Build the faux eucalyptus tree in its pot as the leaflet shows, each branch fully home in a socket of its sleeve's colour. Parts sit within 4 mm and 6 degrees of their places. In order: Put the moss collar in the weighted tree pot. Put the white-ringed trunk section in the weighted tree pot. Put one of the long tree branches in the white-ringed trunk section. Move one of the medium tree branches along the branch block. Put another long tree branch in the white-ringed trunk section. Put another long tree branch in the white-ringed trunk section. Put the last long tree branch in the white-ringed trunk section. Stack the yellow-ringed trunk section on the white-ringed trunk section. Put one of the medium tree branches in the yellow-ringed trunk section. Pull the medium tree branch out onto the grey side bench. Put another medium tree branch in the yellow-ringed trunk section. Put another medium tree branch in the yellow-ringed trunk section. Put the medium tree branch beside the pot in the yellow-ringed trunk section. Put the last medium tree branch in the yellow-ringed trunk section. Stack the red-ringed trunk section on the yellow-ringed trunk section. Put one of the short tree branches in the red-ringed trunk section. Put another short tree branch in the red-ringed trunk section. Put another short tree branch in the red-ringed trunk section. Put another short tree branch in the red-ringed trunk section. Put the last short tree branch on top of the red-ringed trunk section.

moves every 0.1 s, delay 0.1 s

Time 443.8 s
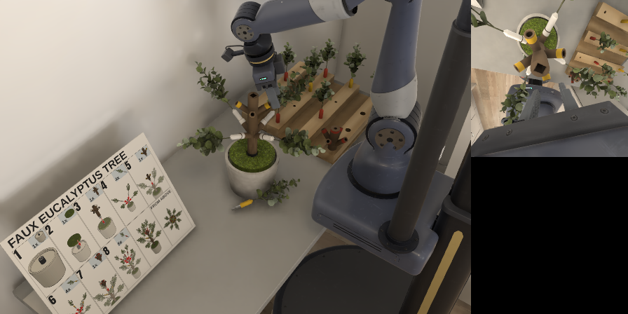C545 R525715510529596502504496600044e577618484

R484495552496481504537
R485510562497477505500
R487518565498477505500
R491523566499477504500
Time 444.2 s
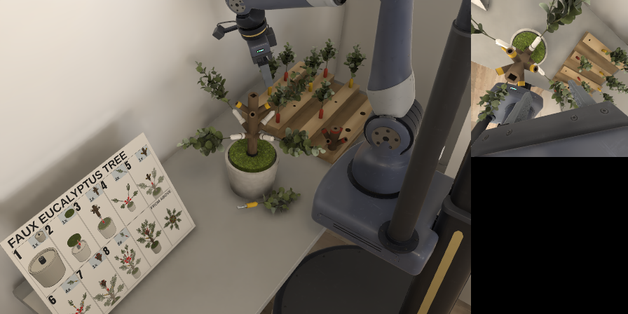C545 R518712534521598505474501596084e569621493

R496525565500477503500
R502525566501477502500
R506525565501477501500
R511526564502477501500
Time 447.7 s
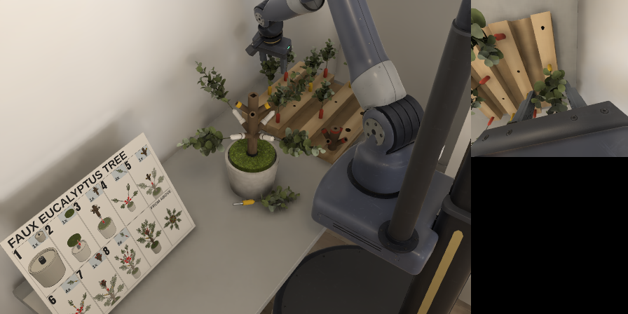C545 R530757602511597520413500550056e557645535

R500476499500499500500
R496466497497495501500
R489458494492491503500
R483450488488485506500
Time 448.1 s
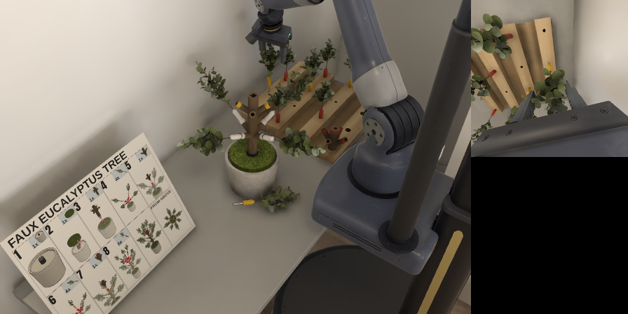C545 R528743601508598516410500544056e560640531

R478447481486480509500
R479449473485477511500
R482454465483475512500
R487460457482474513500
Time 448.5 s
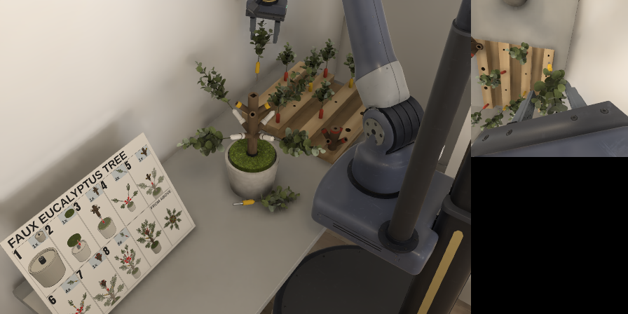C545 R519722590492599494401493513056e564634525

R490464449480473514500
R495468442479472515500
R499471440479472516500
R502473444480475517500
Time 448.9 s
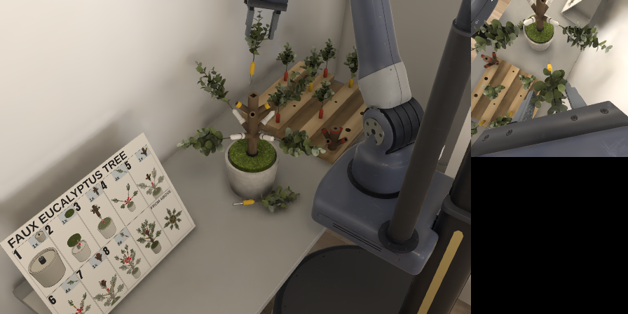C545 R516708567480590461407470478056e567630520

R504475452482479516500
R504481466487485513500
R503487478491490509500
R502493488495494505500
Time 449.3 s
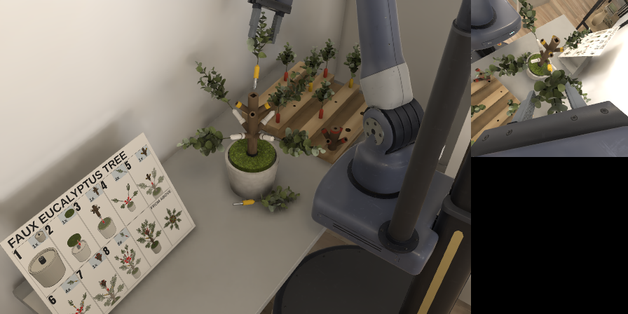C545 R517700551476576439423447465056e570628517

R501497494
hold
hold
hold
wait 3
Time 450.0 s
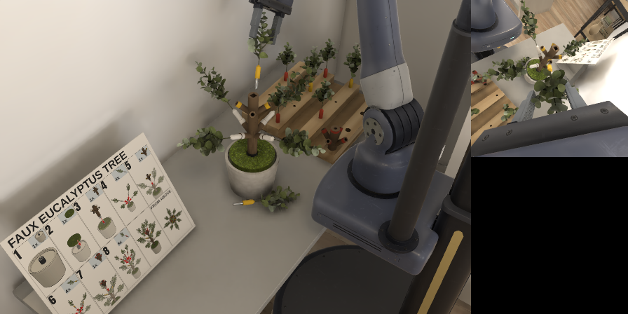C545 R517699550476574438424445464056e570628517

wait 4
R499500499499499500500
R497500499499498499500
R496501499499498499500
R495501499499498499500
R496501499499498499500
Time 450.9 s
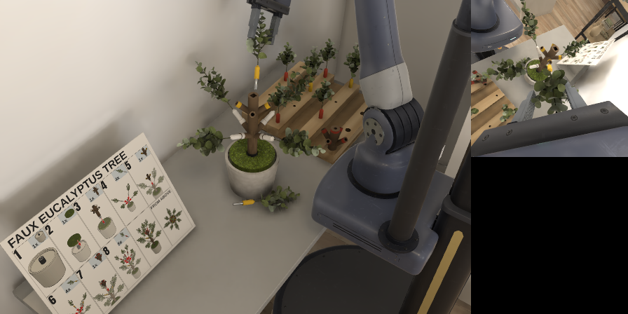C545 R516699550478574436425446463056e568629518

R498500499
R500500498499499499500
R500501497
R499502497500500500500
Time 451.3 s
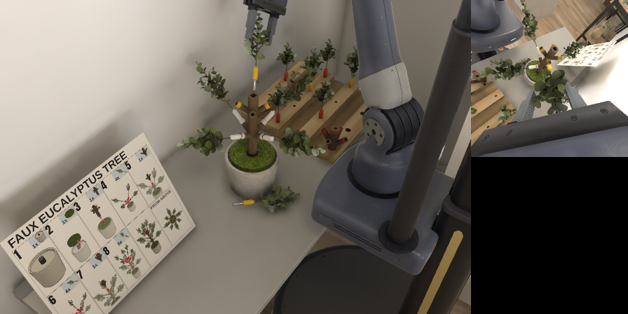C545 R514700549481573435425446462056e567630519

R500502497
R500502497
R500502497
R500502496
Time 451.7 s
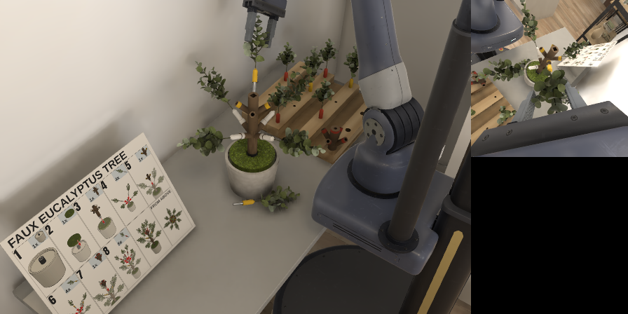C545 R514701548481573435424446462056e567630519

R501503496
R501503496
R500503495
R500503495
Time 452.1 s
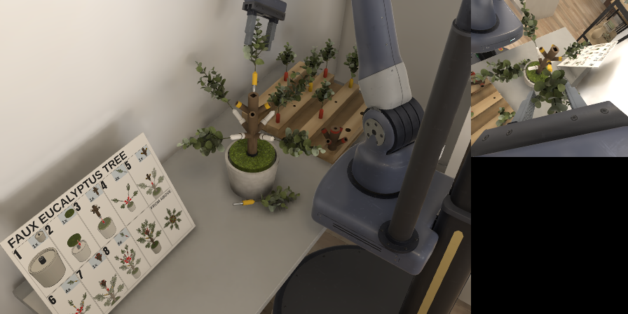C545 R514702546481573435424446462056e567629518

R501503495
R501503495
R500503495
R500503496
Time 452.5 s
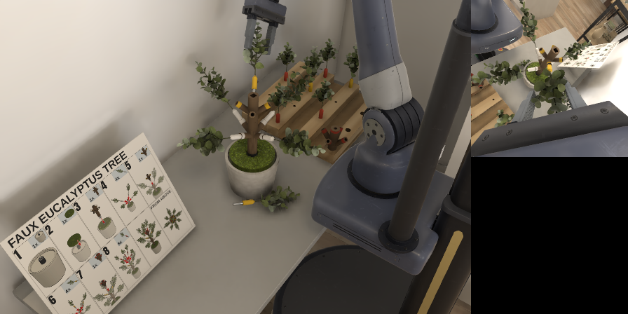C545 R514704544481573435424446462056e567629517

R501502496
R501502496
R500502497
R500502497
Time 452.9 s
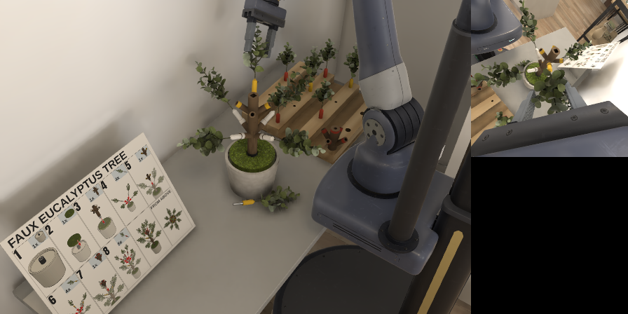C545 R514705543481573435424446462056e567629516

R501502497
R501499500
hold
hold
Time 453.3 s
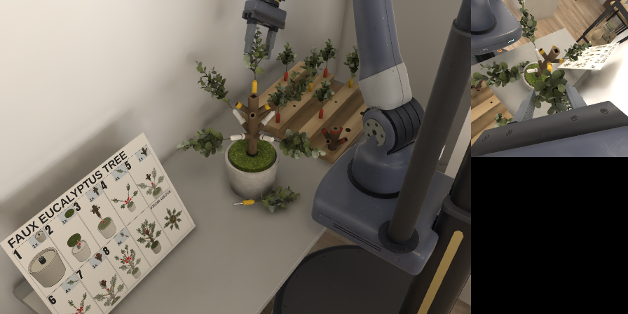C545 R514705542481573434425446463056e567629516

hold
R500500500
hold
hold
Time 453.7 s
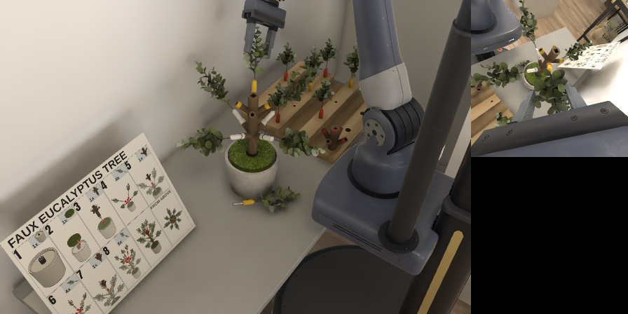C545 R513705543481573434424446462056e567629516

R501500499500500500536
hold
hold
hold
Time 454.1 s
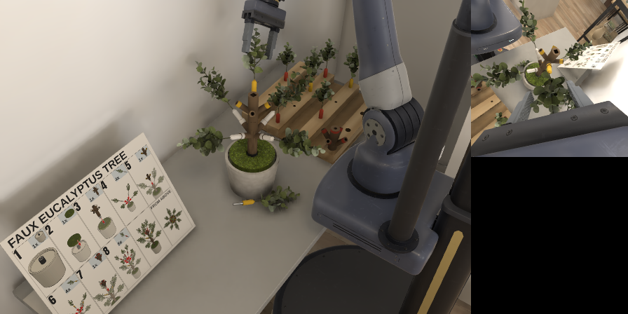C545 R513706542481573434424446462079e567629516

hold
hold
R501498501
R502494504
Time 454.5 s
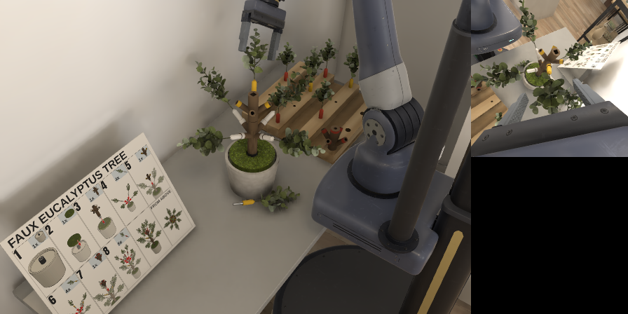C545 R514705543481573434424446462092e567629516

R503490509
R505482519500501499500
R507476529501503497497
R505482542502509492500
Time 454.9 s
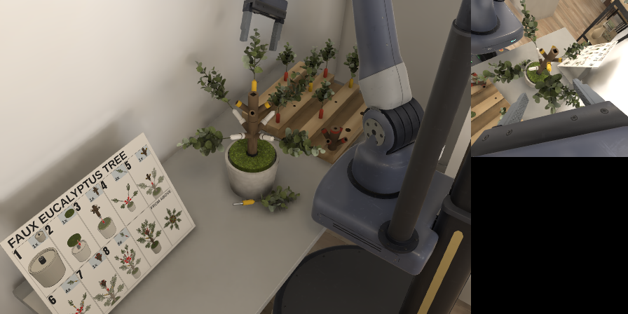C545 R515699549481574435423447463091e567629518

R504494552504516487500
R510509554505524482500
R519520550506530479500
R529529544507533478500
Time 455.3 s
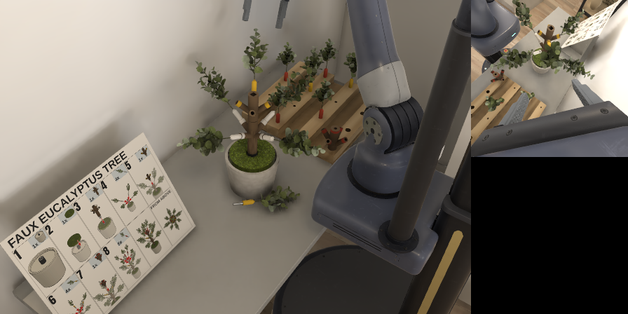C545 R519699570481581445407468485089e566635527

R538535539508534477500
R546536536509535477500
R549535534510535478500
R552533532510534479500
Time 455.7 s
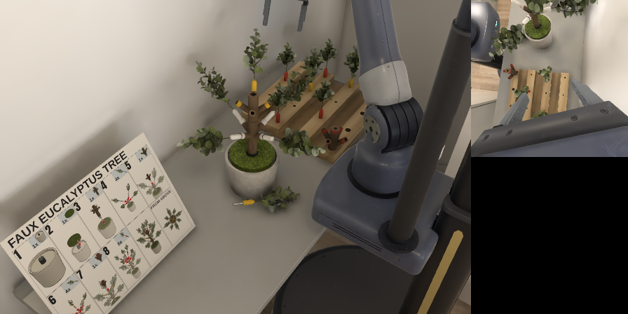C545 R538715589488593466408502539089e572637533

R555531531511534480500
R558529528512534481500
R561527526513533482500
R561524523513532484500
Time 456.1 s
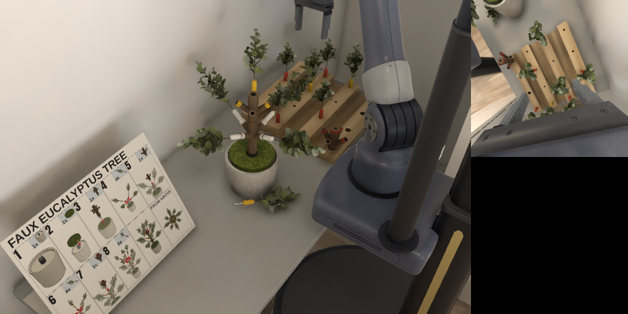C545 R563728602502599484441514580089e578638535

R560522520513530485500
R555519517513527486500
R549516513513523489500
R536510508510517492500
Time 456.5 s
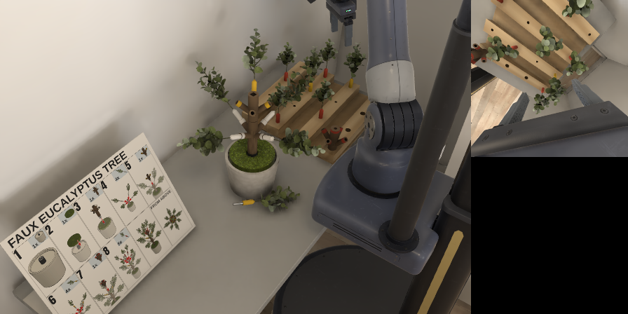C545 R586736610517598498480506598089e584638537

R525506504507511495500
R513504502504506497500
R506501500502503498500
hold
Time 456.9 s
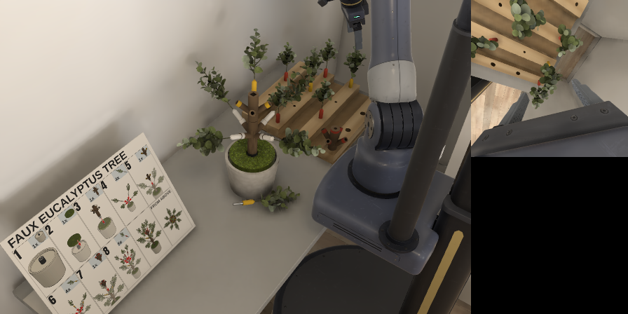C545 R594738611522597502492500600089e586638537

hold
hold
R502507500
R504517500
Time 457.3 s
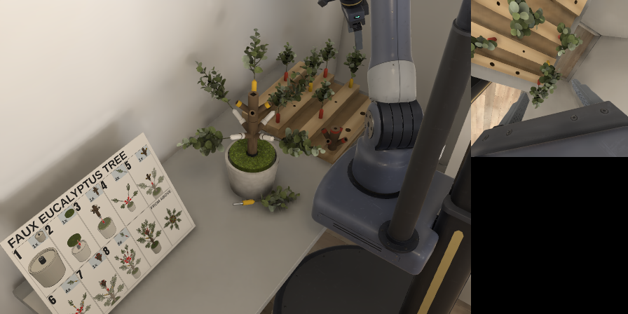C545 R594738611523597502492500600089e586638537

R507528500
R508535501
R508536501501499500500
R508533501
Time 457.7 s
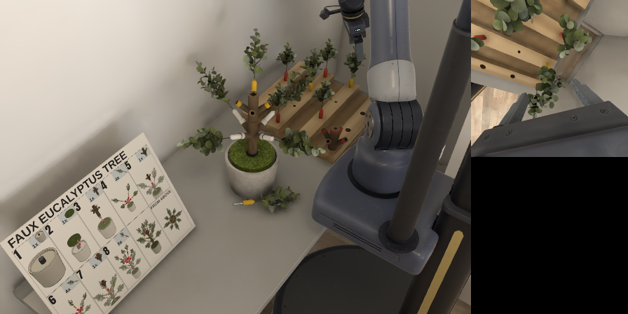C545 R597753612523597502491500600089e587644544

R505521500
R502509500500500500460
R500502499500500500460
R500500499500500500460
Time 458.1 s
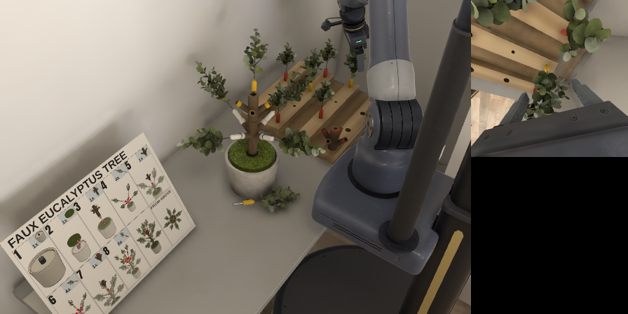C545 R598759612523597503491500600079e588647547

R500499499500500500460
R500499500501500500460
R500499500501500500490
R500499499500500500490
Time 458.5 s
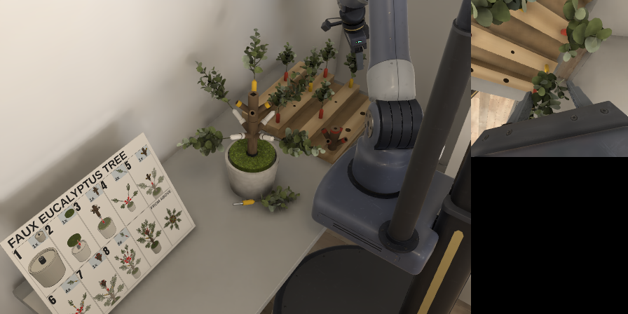C545 R598759612523597503491499600068e588647546

R500496499500500500490
R500491499
R500483499
R498476499
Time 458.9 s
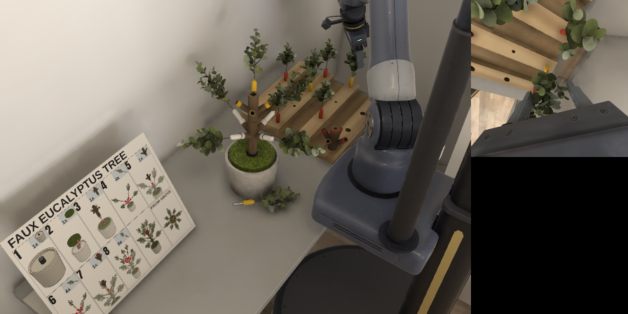C545 R598757612523597503491499600068e588646546

R489470496499497499500
R477465492498494498500
R465462485498491496500
R457460480498490495500
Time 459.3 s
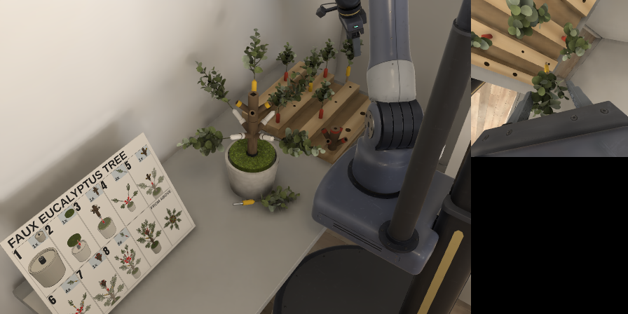C545 R591743610525597503485501599068e585640539

R455460476498489495500
R456459472498488495500
R459459469498489495500
R462459466499489494500
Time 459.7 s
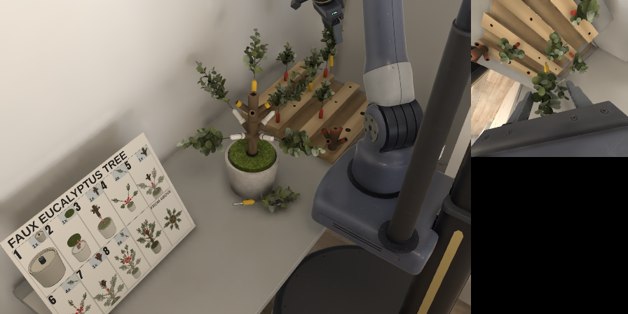C545 R570724597532594506466505594068e575630523

R465460464499489494500
R467460461499489494500
R471461458500489495500
R474459455500489494500
